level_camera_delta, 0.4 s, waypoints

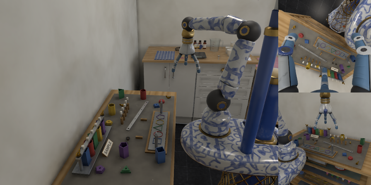R 258 459 1218, 0 100 0, -18 0 -98, 142, tips 0 -82 147, 71 41 147, -71 41 147. Base. Camera 1681, -2 45 89, 100 4 0

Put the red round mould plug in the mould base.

R493513510t500504500i497498500m503498500 B500500500
